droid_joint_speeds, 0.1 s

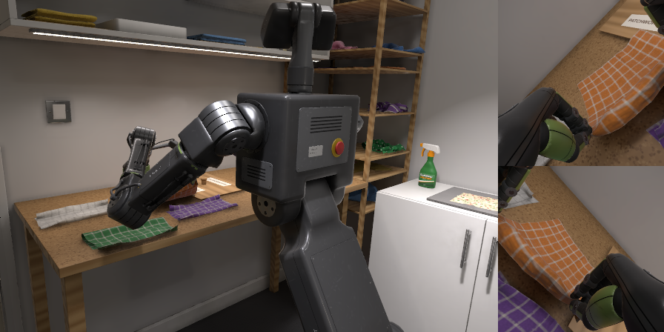R joints 47 8 -41 90 20 -88 29, 564 -18 88, -1 0 -100, 96 26 -1, 0, tips 16 36 123, 21 48 125, 3 45 125, -13 47 121, -28 49 109. L joints 41 27 -30 99 30 -86 22, 564 178 90, 0 0 -100, -98 18 0, 0, tips 16 -42 121, 22 -48 125, 6 -42 123, -13 -47 122, -28 -49 109. Torso joints 461. Base. Camera -583 695 453, 73 -64 -22, -66 -75 3

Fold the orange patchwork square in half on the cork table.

[0.07, -0.09, -0.02, -0.06, -0.05, -0.07, 0.06, 1.00, 0.000, 0.000, 0.000, 0.000, 0.000, 0.000, 0.000, 0.000, 0.000, 0.000, 0.000, 0.000, 0.000, 0.000, 0.000, 0.02, 0.07, 0.06, 0.05, 0.08, -0.05, -0.04, 1.00, 0.000, 0.000, 0.000, 0.000, 0.000, 0.000, 0.000, 0.000, 0.000, 0.000, 0.000, 0.000, 0.000, 0.000, 0.000, 0.000, 0.000, 0.000, 0.00]
